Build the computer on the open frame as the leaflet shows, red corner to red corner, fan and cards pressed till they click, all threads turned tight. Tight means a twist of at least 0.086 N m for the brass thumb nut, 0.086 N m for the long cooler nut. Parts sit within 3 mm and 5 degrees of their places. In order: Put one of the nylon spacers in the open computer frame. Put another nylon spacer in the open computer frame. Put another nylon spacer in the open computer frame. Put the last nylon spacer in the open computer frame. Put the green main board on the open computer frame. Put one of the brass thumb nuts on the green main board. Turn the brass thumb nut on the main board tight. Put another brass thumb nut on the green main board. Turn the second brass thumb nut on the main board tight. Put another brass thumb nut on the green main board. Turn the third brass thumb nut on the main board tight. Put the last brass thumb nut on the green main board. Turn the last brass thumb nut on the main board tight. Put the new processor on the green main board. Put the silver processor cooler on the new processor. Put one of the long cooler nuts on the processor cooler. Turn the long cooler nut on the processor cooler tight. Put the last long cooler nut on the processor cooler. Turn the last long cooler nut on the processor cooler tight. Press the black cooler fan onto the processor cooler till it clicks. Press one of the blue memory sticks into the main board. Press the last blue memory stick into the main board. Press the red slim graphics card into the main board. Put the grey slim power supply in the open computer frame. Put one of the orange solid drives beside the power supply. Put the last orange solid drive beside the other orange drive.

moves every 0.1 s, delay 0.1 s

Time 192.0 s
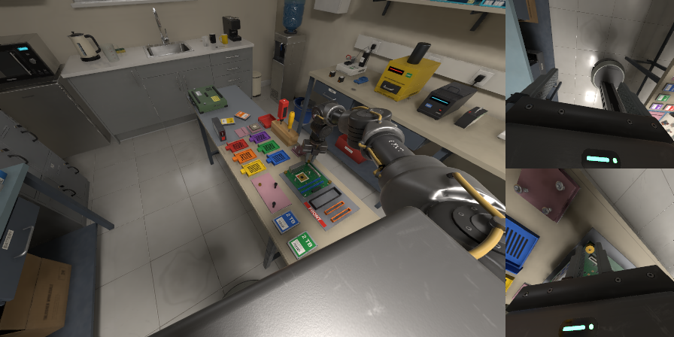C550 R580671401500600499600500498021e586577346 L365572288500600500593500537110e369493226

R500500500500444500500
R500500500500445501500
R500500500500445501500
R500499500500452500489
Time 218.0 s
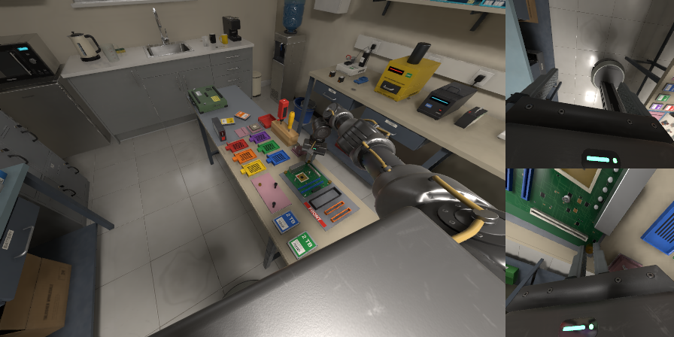C550 R580672401500600500407500537014e584586344 L365572288500600500593500537110e369493226

R500500500500531500500
R500500500500512500500
hold
hold
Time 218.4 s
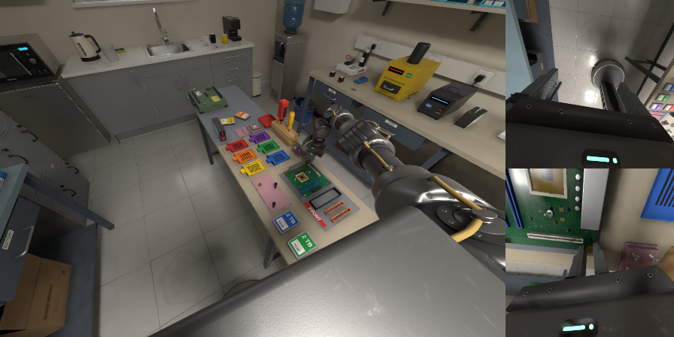C550 R580672401500600500427500568014e584586344 L365572288500600500593500537110e369493226

hold
hold
R499500500500501500510
R499500500500501500506
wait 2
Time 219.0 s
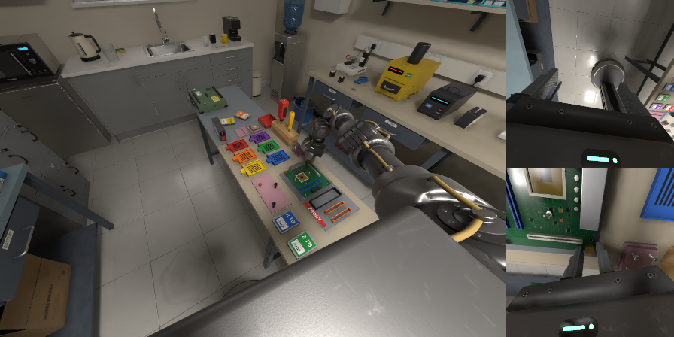C550 R580672401500600500427500569024e584586344 L365572288500600500593500537110e369493226

R500496499
R499490499500499500500
R499486499500498500500
R499484500501498500500
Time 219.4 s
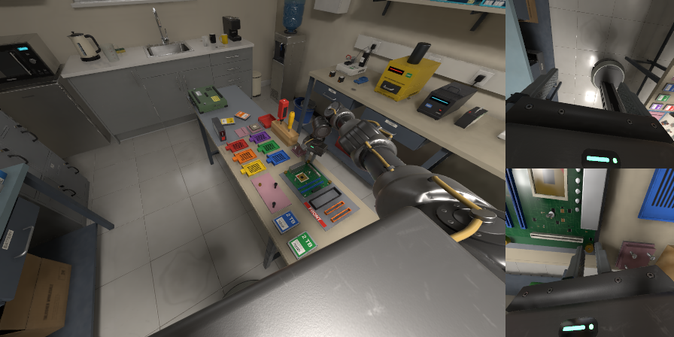C550 R579669401500600500427500568020e585586343 L365572288500600500593500537110e369493226

R498483502e509489500
R496484498500497500508e510481503
R490483493499491500500e514478501
R481483487499483500500e515482500
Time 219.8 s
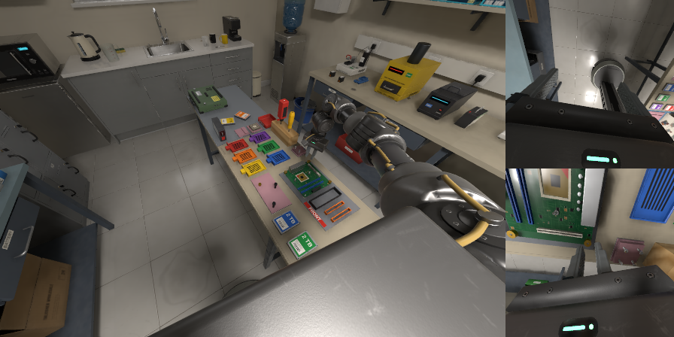C550 R578662401500600501423500564026e589582344 L365572288500600500593500537110e369493226

R471487482499474500500e511488499
R463492480500467500500e506490501
R458497478500462500500e499488504
R453499476499459500500e492482506
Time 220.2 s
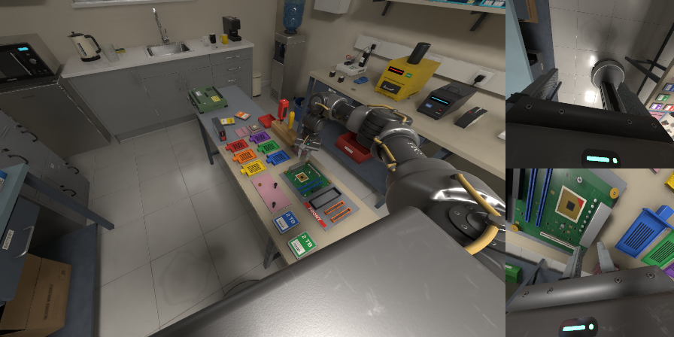C550 R565658394500600501404500528028e594575344 L365572288500600500593500537110e369493226

R452499475499458500500e487478508
R452500474500458500500e480476511
R453500474500458500500e476483510
R453500475499458500500e473492508
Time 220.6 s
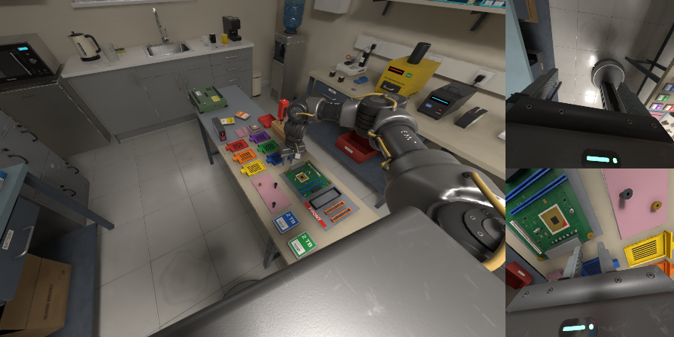C550 R544658383501600501406501466028e589567347 L365572288500600500593500537110e369493226

R453503475499458500500e470498507
R456505477500461501500e470501506
R459509479500464501500e471503504
R464513480499468500500
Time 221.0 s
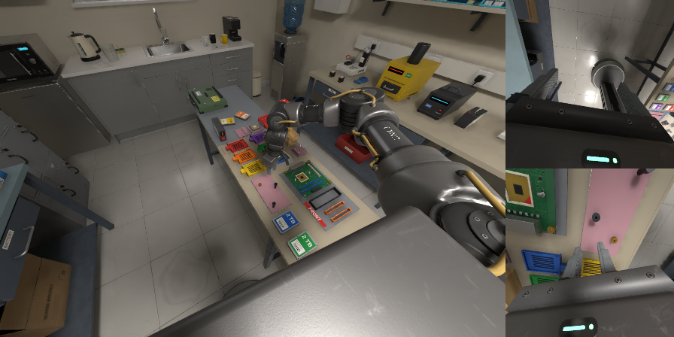C550 R524659373500600501442500418028e576565350 L365572288500600500593500537110e369493226

R471516484500474500500
R479516489500481500500
R488514493500488500500
R494508497500494500500
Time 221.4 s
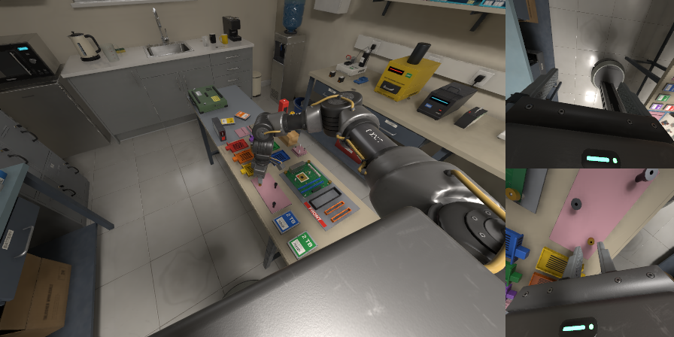C550 R513666367500600500474500403028e565568351 L365572288500600500593500537110e370493226

R498504499
hold
hold
R500501500500499501500
R500501500500497501500
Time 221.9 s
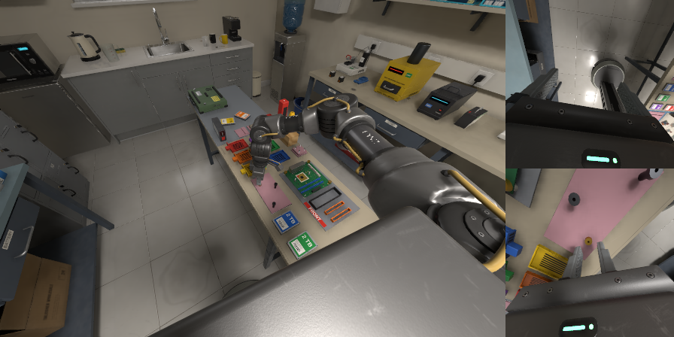C550 R512667366500600500477500403028e563570351 L365572288500600500593500537110e369493226

R501502500500493500500
R501502500500489500500
R501503500500487500500
R501503500500485500500
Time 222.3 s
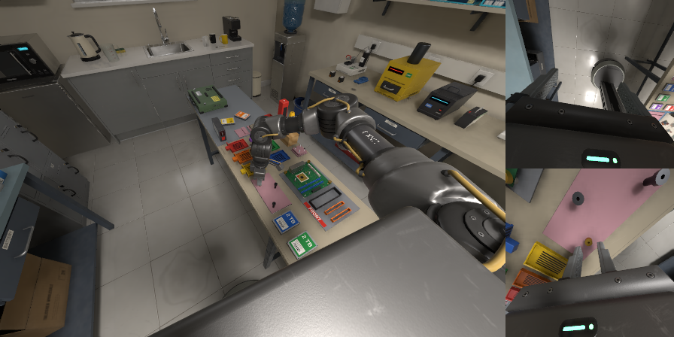C550 R512668366500600500487500401028e563570351 L365572288500600500593500537110e369493226

R500504500500484500500
R500505500500484500500
R500506500500485500500
R501507500500487500500e497500500
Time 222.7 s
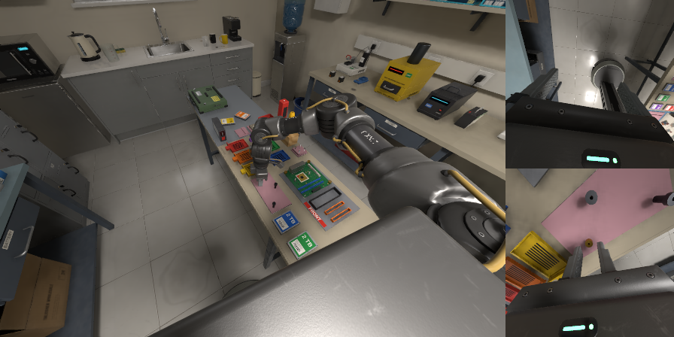C550 R512670366500600500510500401028e562570351 L365572288500600500593500537110e369493226

R501508500500490500500e496500500
R500509500500492500500
R500508500500494500500
R500505500
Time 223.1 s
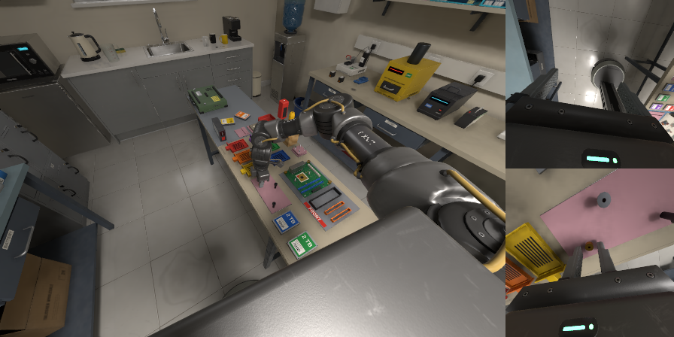C550 R512674366500600500526500404028e561571351 L365572288500600500593500537110e369493226

hold
hold
R500500500501500500482
hold
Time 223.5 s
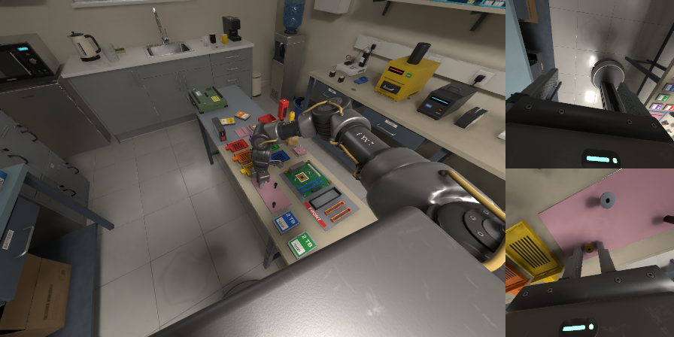C550 R512675366500600500529500404028e560571351 L365572288500600500593500537110e369493226

R500500500500500500500
hold
hold
hold
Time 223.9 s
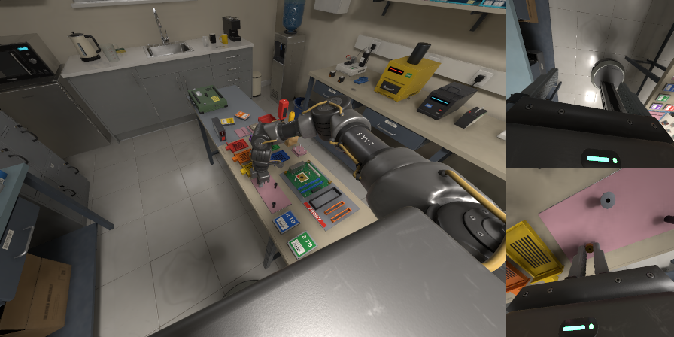C550 R512675366500600500529500404014e560571351 L365572288500600500593500537110e369493226

R501500500500500500495
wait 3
R501483499500498500500
R503467499500495500500
R507466498500490500500
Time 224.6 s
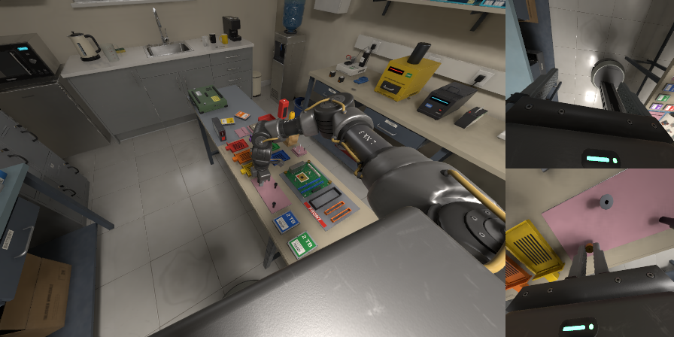C550 R513670366500600500531500405014e562570351 L365572288500600500593500537110e369493226

R513475495500483500500
R519483493499473500500
R524489493499466500500e520482500
R527494492500461500500
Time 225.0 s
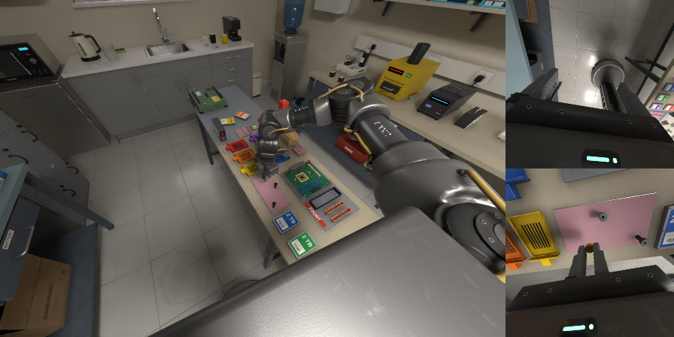C550 R519661364500600500559500419014e569561352 L365572288500600500593500537110e369493226

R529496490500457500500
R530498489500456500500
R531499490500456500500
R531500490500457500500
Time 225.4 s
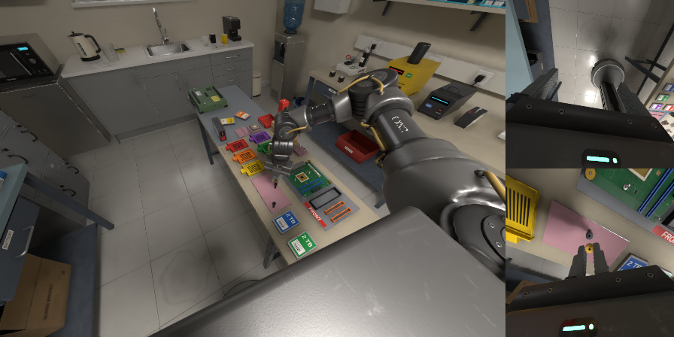C550 R531659360500600500595500469014e579555351 L365572288500600500593500537110e369493226

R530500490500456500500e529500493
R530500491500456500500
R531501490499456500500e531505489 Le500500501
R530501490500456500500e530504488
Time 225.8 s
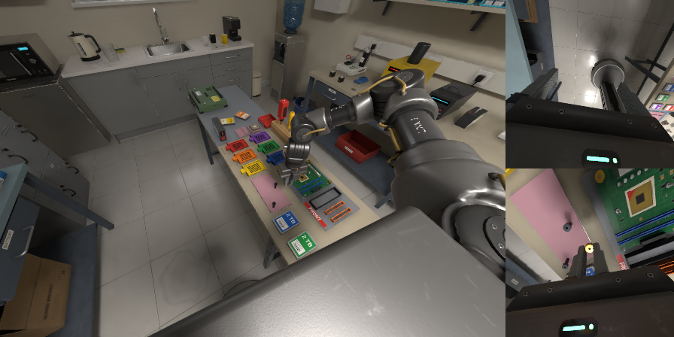C550 R544659356500600500594500533008e592554347 L365572288500600500593500537110e369493226

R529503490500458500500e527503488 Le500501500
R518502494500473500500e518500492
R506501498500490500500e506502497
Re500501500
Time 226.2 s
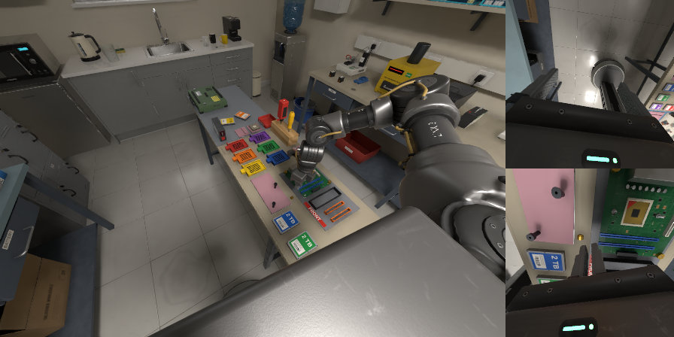C550 R554660352500600500568501573008e602555343 L365572288500600500593500537110e369493226

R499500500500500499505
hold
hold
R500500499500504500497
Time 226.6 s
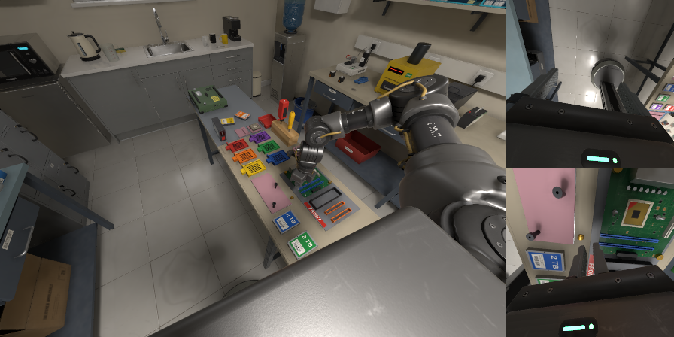C550 R554660352501600500568500573013e603555343 L365572288500600500593500537110e369493226

R500500499500510500510
R499501499501520500500
R499502499501529500500
R499502498501537501500
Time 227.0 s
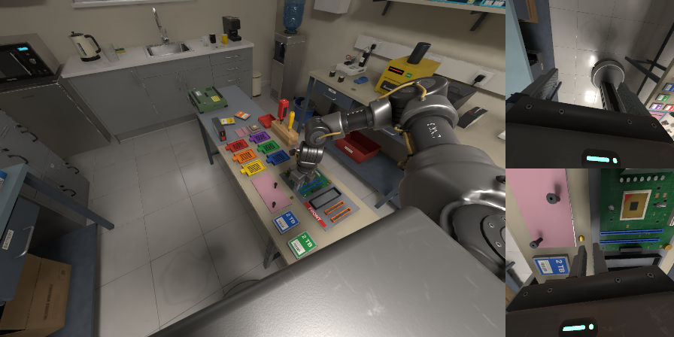C550 R553660352500600500582499557020e603556343 L365572288500600500593500537110e369493226

R499502498501541501500
R499502497500543501500e499502500
R498502498500543501500
R497502499501543501500
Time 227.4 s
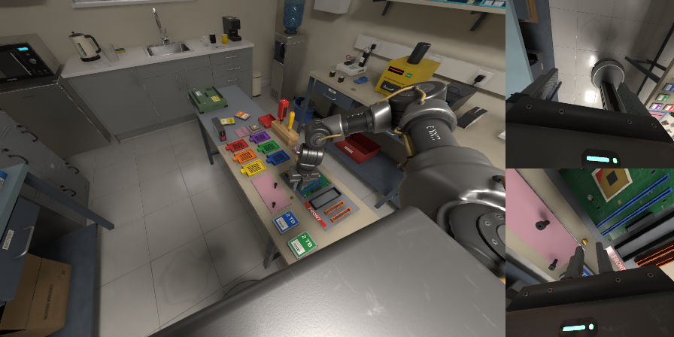C550 R553662351500600501600500500023e603559342 L365572288500600500593500537110e369493226

R498503498501543501500
R499502497500543501500
R499502498500543502500
R499503498500543502500e501504499
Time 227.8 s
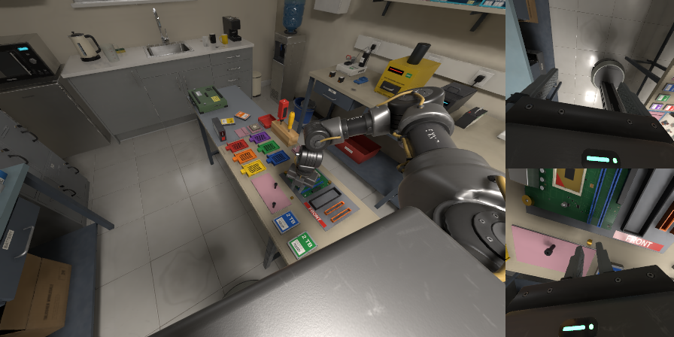C550 R552663350499600502580502440023e604561341 L365573288500600500593500537110e369493226

R498502498500543502500
R498502497500544501500
R498503497500544501500
R498504498500543502500
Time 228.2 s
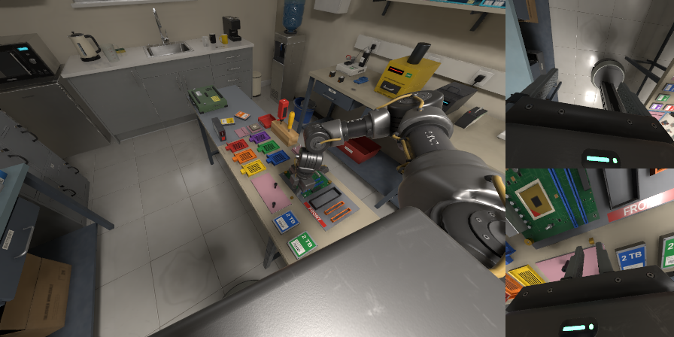C550 R551664349499600503528504404023e605563341 L365572288500600500593500537110e369493226

R499504498500543503500e500503499
R499504498500543502500
R498504498500543502500
R498506497500543503500
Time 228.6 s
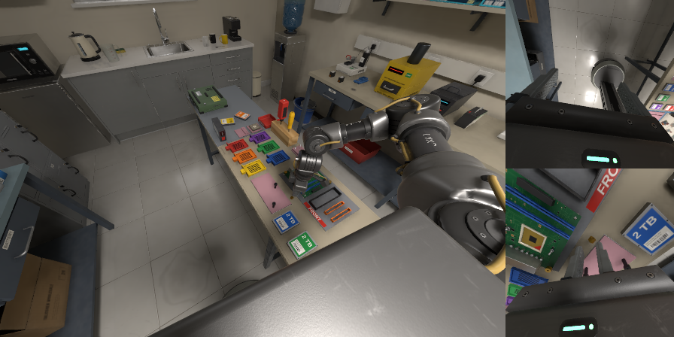C550 R551665349498600505465504406023e605565341 L365572288500600500593500537110e369493226

R498507498500541503500
R499509498500537503500
R499509498499532502500
R499507499500522501500e499503501
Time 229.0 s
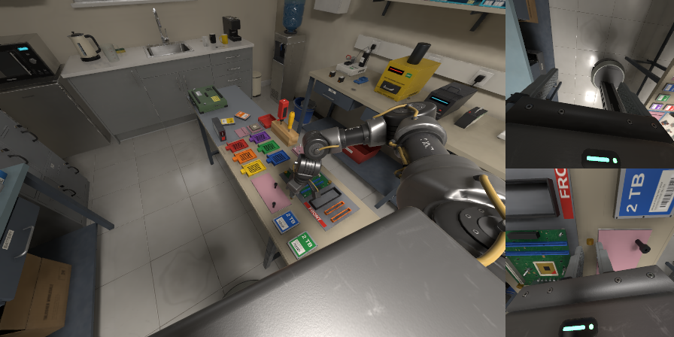C550 R550669347497600506419501441023e605569340 L365572288500600500593500537110e369493226

R499505500500512501500
R500502500500505501500
hold
R500500500500500500500
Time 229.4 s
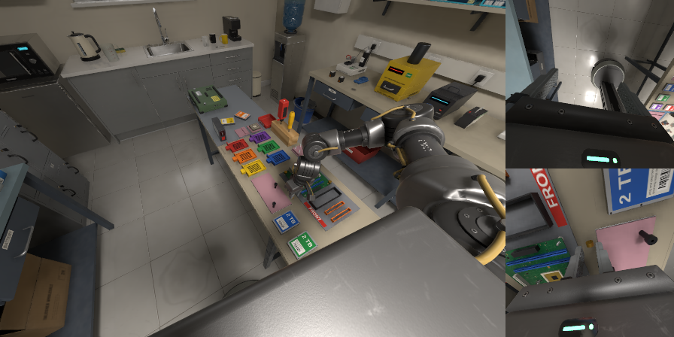C550 R550670347497600506410500456023e605570340 L365572288500600500593500537110e369493226

R500500500
hold
hold
R500501499
R501503498499500499500
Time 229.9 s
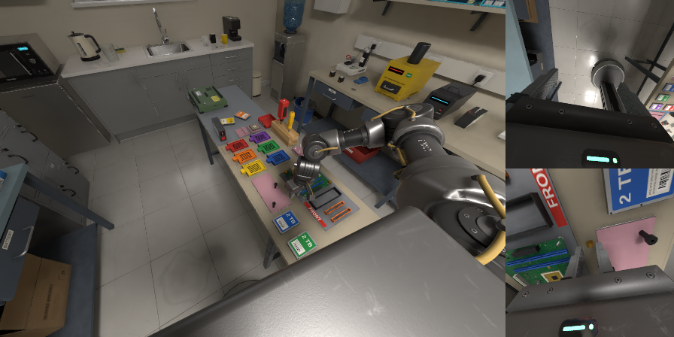C550 R550670347497600506411500455023e605570340 L365572288500600500593500537110e369493226

R502504497498500499500
R501505499
R500505500
R500505500
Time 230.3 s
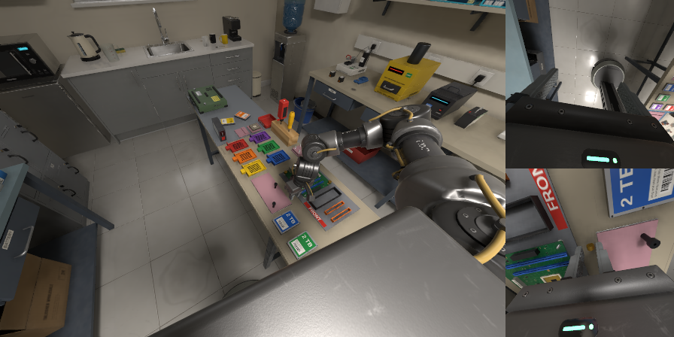C550 R550672347498600504411500455023e604571340 L365572288500600500593500537110e369493226

R500504500
R500504500
R500505500
R501505499
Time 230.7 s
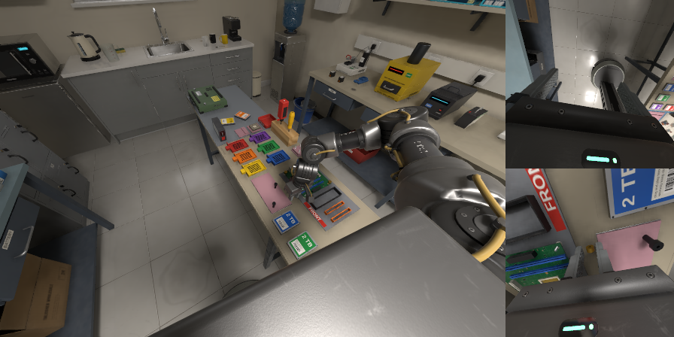C550 R550674347498600504410500455023e604573340 L365572288500600500593500537110e369493226

R500505499
R500505500
hold
R500501500
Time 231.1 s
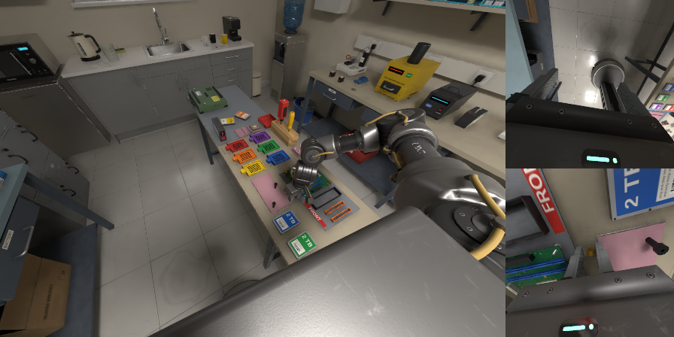C550 R550676347498600504411500455023e603574340 L365572288500600500593500537110e369493226

R500500500500500500495
hold
hold
hold
hold
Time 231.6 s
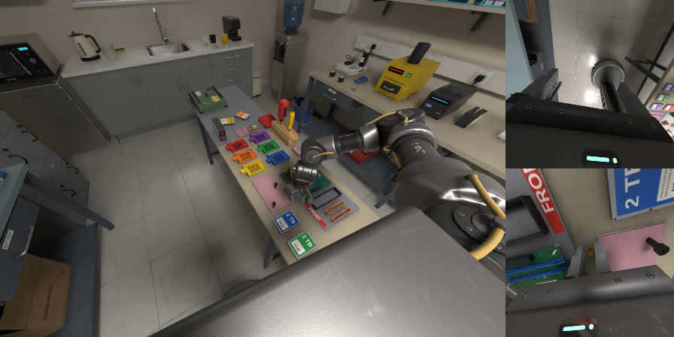C550 R550676347498600504411500455018e603574340 L365572288500600500593500537110e369493226

R502500501
R503500501
hold
R501500500
R500502500
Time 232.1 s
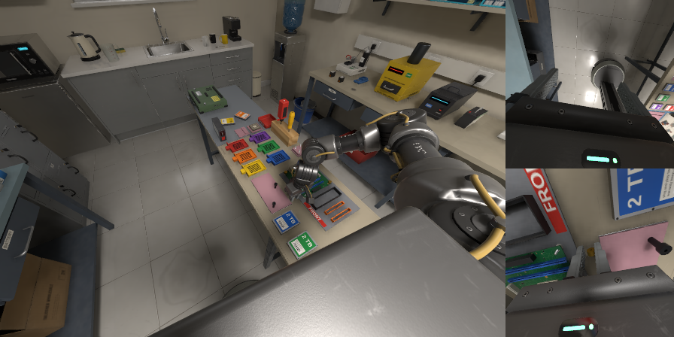C550 R551676347498600504411500455018e604574339 L365572288500600500593500537110e369493226

R500503500
hold
hold
hold
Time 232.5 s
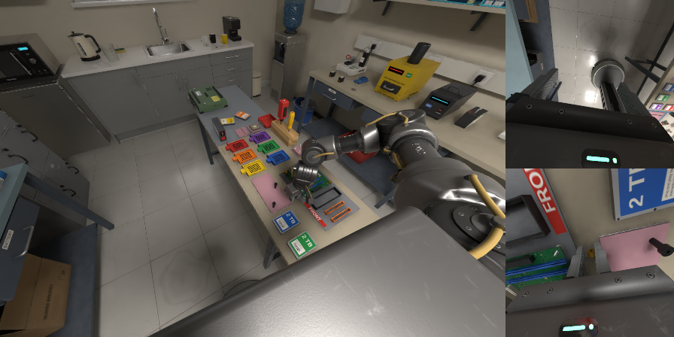C550 R551677347498600504410500455018e604575339 L365572288500600500593500537110e369493226

R500500500500500500492
hold
hold
hold
hold
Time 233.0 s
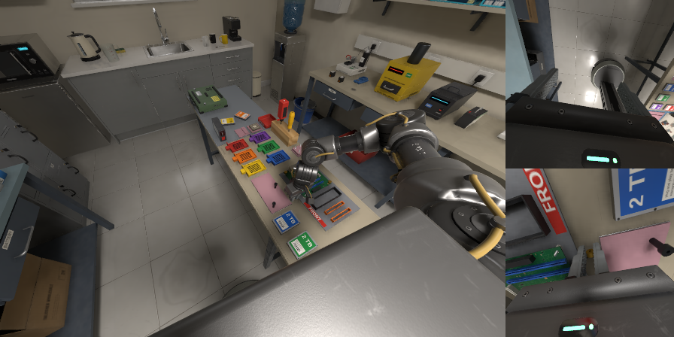C550 R551677347498600504410500455014e604575339 L365572288500600500593500537110e369493226

R500500500500500500495
hold
hold
R500487500
R500476500
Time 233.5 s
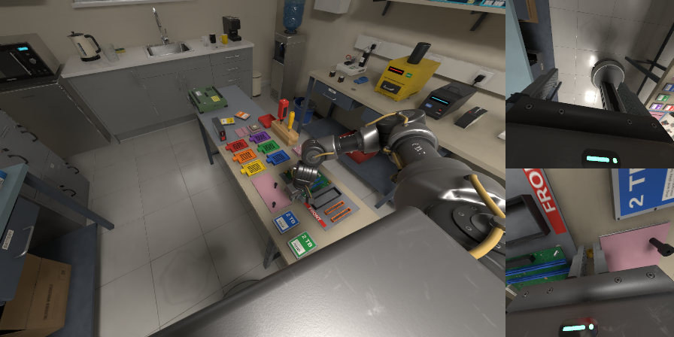C550 R551677347498600504410500455014e604575339 L365572288500600500593500537110e369493226

R500475500501497501500
R499481500502493501500
R497487500504487501500
R496491501506481502500e504493498
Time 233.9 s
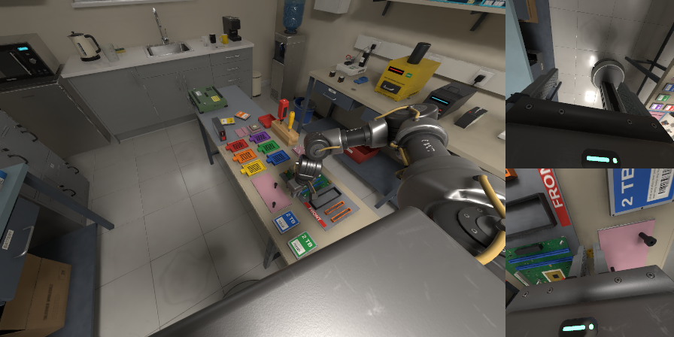C550 R551668347497600506413500451014e607570339 L365572288500600500593500537110e369493226

R495495502507475502500
R495497502509472502500
R495499501510471501500
R494499501511470500500
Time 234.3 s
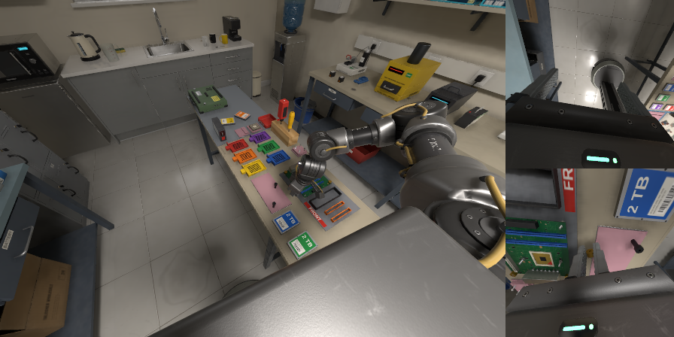C550 R549665348491599514434505425014e610568337 L365572288500600500593500537110e369493226

R494499501512469499500
R495499502512470499500
R494499502512470498500e512501493
R494499501513470497500e509502493
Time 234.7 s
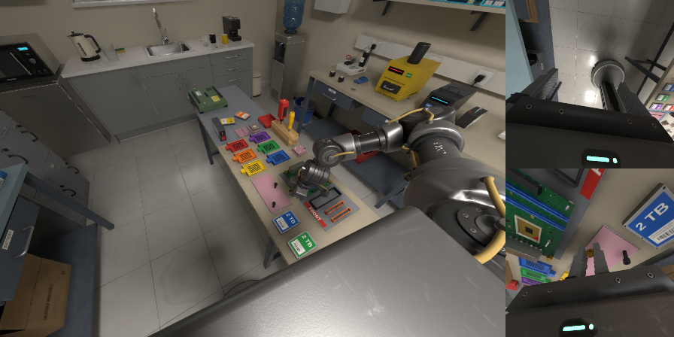C550 R546665349483595525473520406014e614570334 L365572288500600500593500537110e369493226

R494499501514471497500e511504491
R495499501515472496500
R495499502516472495500
R494499502516472494500
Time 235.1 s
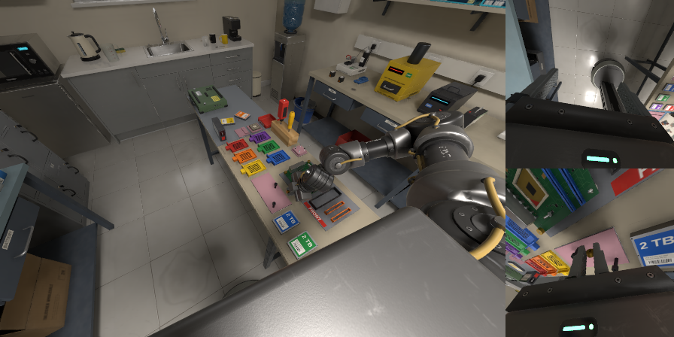C550 R544665349475590535516539409014e618571331 L365572288500600500593500537110e369493226

R494499501516472493500
R494499501517473493500
R494499501518474492500
R495498501519474491500
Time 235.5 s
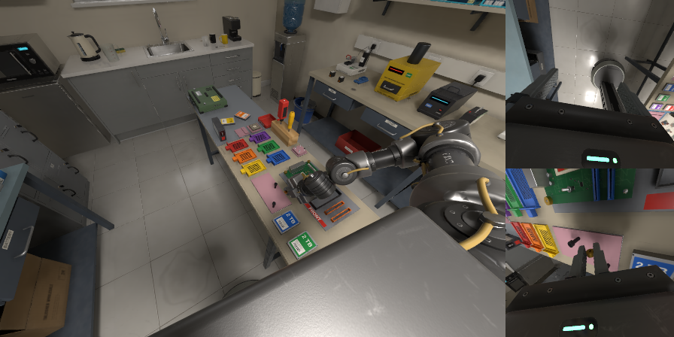C550 R541664350468584544553554435014e622575326 L365572288500600500593500537110e369493226

R495498501519475490500e506510491
R494499502520475490500e503511493
R494499502520476490500
R494499501521477489500
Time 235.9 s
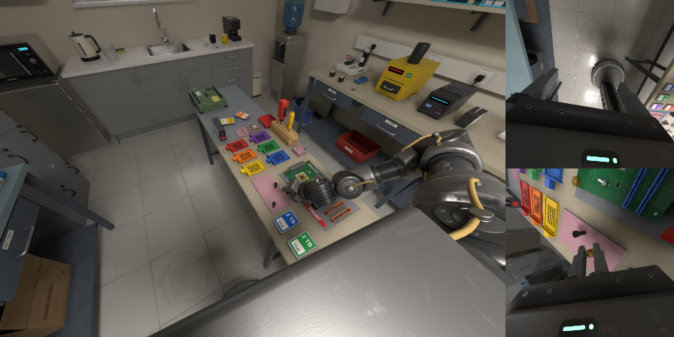C550 R539664351462576553578557475014e625579323 L365572288500600500593500537110e369493226

R494500501521478488500
R494500502521479487500
R495501501522479486500
R495502501522480486500
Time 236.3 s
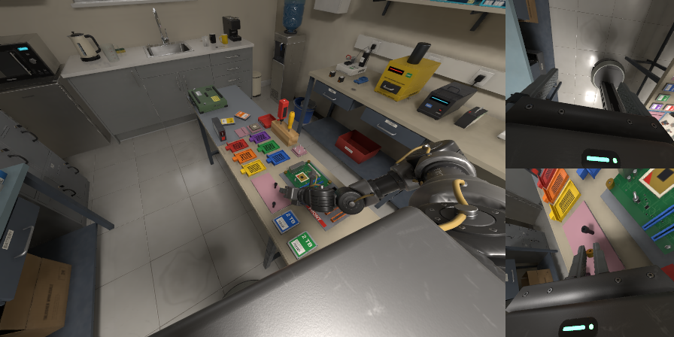C550 R537664351456566561589542518014e624586320 L365572288500600500593500537110e369493226

R495505501521482487500
R495507501520485488500
R497509500516488490500
R498510500512491492500
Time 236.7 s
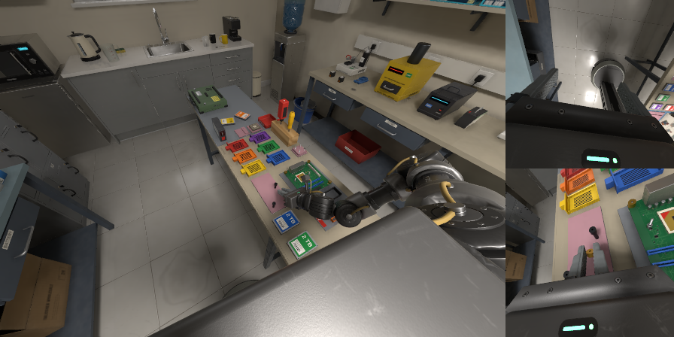C550 R534666351451556567585514551014e622594318 L365572288500600500593500537110e369493226

R498509500507495495500e492509501
R499506500504498497500
R500503501502499499500
R500501500
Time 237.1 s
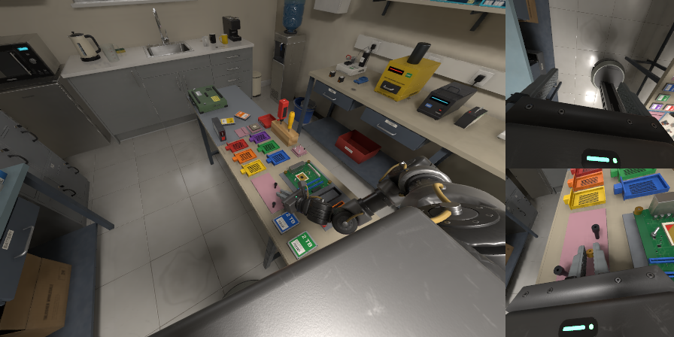C550 R534670352449552569581500559014e619599318 L365572288500600500593500537110e369493226

hold
hold
hold
R500502500
R500505500
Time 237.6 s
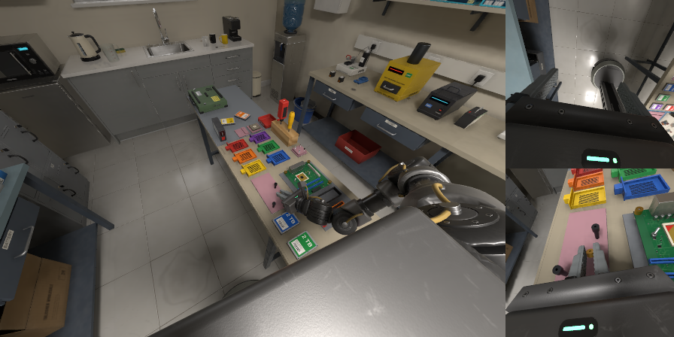C550 R534670352449551569581500559014e619599318 L365572288500600500593500537110e369493226

R500506500
R500505500
R500504500
R500504499
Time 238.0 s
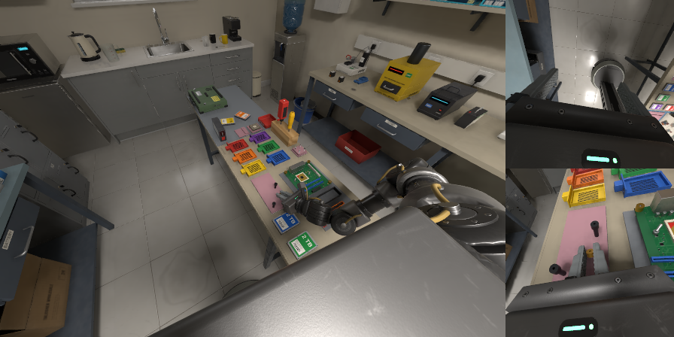C550 R534672352449551569581500559014e618600317 L365572288500600500593500537110e369493226

R500503500
R500503500
R500502500
R500502500
